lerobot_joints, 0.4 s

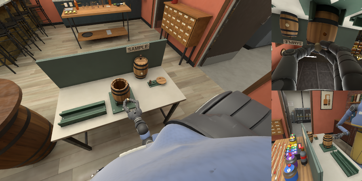R joints -4 41 -68 128 79 -16 -92, 540 -217 176, 99 -11 -11, 10 99 -10, 12, tips 0 -17 175, 15 18 177, -15 17 177. Torso joints 880. Base. Camera 118 -44 890, 54 -31 -78, -50 -87 0
{"j1.pos": -3.9, "j2.pos": 41.1, "j3.pos": -67.6, "j4.pos": 128.3, "j5.pos": 78.8, "j6.pos": -16.5, "j7.pos": -92.0, "grip.pos": 8, "thumb_x.pos": 0.0, "thumb_y.pos": -17.0, "thumb_z.pos": 174.9, "index_x.pos": 15.2, "index_y.pos": 18.1, "index_z.pos": 176.7, "middle_x.pos": -15.2, "middle_y.pos": 17.2, "middle_z.pos": 176.8, "t1.pos": 880.5, "forward.pos": 0.0, "left.pos": 0.0, "turn_left.pos": 0.0}

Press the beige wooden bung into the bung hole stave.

{"j1.pos": -7.4, "j2.pos": 35.9, "j3.pos": -63.3, "j4.pos": 124.0, "j5.pos": 74.3, "j6.pos": -7.4, "j7.pos": -86.0, "grip.pos": 0, "thumb_x.pos": 0.0, "thumb_y.pos": 14.3, "thumb_z.pos": 157.6, "index_x.pos": 15.2, "index_y.pos": -9.8, "index_z.pos": 163.7, "middle_x.pos": -15.2, "middle_y.pos": -8.5, "middle_z.pos": 164.9, "t1.pos": 880.9, "forward.pos": 0.0, "left.pos": 0.0, "turn_left.pos": 0.0}
